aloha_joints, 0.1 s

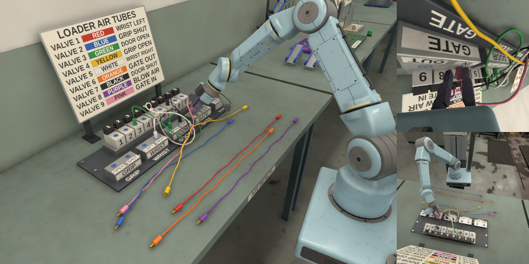R joints 39 42 31 101 28 24 -92, 657 -87 911, 52 38 -77, -60 80 0, 19. Torso joints 469. Base. Camera 160 735 1472, 42 -71 -57, -87 -49 -3
[0.683, 0.732, 0.548, 1.757, 0.488, 0.422, -1.601, 0.26, 0.469, 0.000, 0.000, 0.000]

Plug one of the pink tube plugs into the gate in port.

[0.688, 0.720, 0.549, 1.765, 0.487, 0.427, -1.601, 0.37, 0.470, 0.000, 0.000, 0.000]
